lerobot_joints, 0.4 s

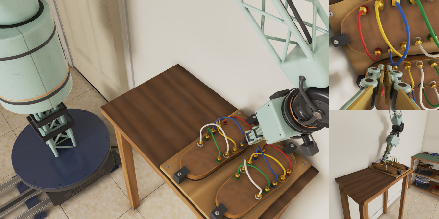R joints 75 60 72 16 69 29, 328 -805 80, 16 39 -91, -92 39 0, 2. Torso joints 156. Base. Camera -177 -1022 760, 42 50 -75, 76 -65 0
{"j1.pos": 75.5, "j2.pos": 60.2, "j3.pos": 71.7, "j4.pos": 15.9, "j5.pos": 69.0, "j6.pos": 28.8, "grip.pos": 1, "t1.pos": 156.2, "forward.pos": 0.0, "left.pos": 0.0, "turn_left.pos": 0.0}

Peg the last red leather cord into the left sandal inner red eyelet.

{"j1.pos": 75.5, "j2.pos": 60.9, "j3.pos": 71.6, "j4.pos": 16.0, "j5.pos": 68.5, "j6.pos": 28.7, "grip.pos": 0, "t1.pos": 156.2, "forward.pos": 0.1, "left.pos": 0.0, "turn_left.pos": 0.0}
